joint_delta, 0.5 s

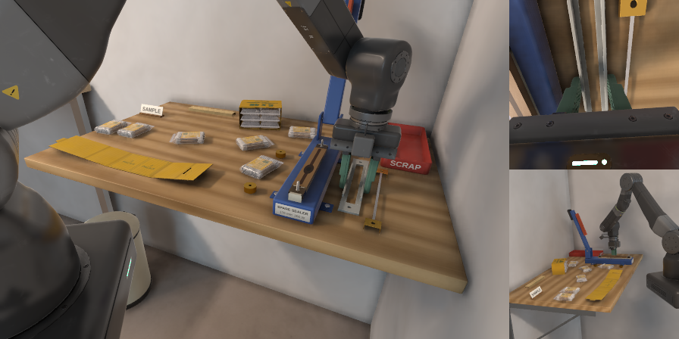R joints -24 51 80 0 50 -32, 584 161 14, -1 0 -100, 82 -57 0, 35. Torso joints 470. Base. Camera 291 -281 309, 18 86 -47, 98 -20 1

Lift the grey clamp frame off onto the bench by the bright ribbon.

R500492499500509500515 B500500500
